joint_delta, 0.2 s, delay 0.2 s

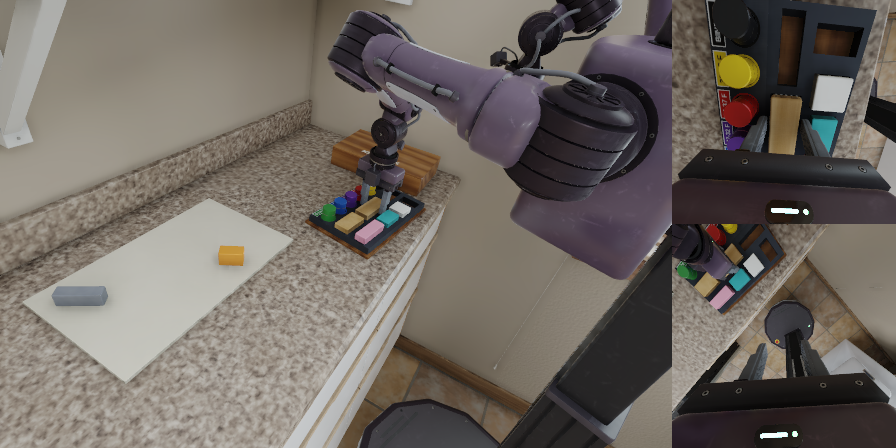R joints 151 31 -110 143 -54 41 -131, 268 -80 291, 0 0 -100, -39 -92 0, 48. L joints 95 4 -120 80 -60 9 88, 485 -11 41, 1 -2 -100, -98 -19 0, 48. Torso joints 866. Base. Camera -37 670 577, 56 -59 -59, -65 -75 13

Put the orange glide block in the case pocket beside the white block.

R499499500501501497501500 L516501500509497511507497 T501 B500500500
